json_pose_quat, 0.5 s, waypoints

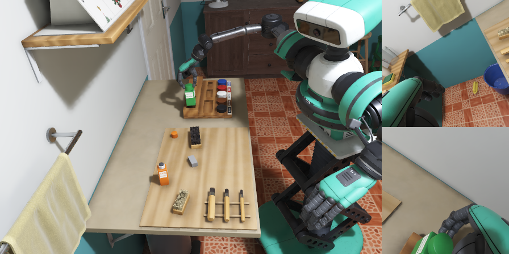R 439 -498 164, -3 12 -99, 94 -35 -7, 31, tips 15 23 124, 24 69 125, 7 69 125, -10 42 56, -22 42 51. L 334 419 263, 0 -1 -100, -100 2 0, 96, tips 15 12 123, 21 -106 124, 4 -106 126, -12 -107 122, -28 -104 102. Base. Camera 718 800 857, -17 -80 -58, -96 26 -8
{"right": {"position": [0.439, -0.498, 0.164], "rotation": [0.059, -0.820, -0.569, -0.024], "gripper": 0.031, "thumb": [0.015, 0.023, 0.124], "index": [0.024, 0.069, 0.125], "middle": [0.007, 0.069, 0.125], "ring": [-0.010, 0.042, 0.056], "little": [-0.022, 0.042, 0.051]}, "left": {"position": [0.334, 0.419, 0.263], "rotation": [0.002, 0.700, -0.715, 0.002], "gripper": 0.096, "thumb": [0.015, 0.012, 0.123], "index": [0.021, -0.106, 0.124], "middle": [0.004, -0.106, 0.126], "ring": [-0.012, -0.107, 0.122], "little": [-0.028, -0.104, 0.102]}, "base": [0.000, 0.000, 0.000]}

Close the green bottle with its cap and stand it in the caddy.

{"right": {"position": [0.442, -0.505, 0.152], "rotation": [0.055, -0.818, -0.572, -0.021], "gripper": 0.016, "thumb": [0.018, 0.050, 0.115], "index": [0.022, 0.055, 0.121], "middle": [0.006, 0.056, 0.120], "ring": [-0.010, 0.042, 0.057], "little": [-0.021, 0.042, 0.051]}, "left": {"rotation": [-0.004, 0.697, -0.717, 0.000], "index": [0.021, -0.105, 0.124]}, "base": [0.000, 0.000, 0.001]}
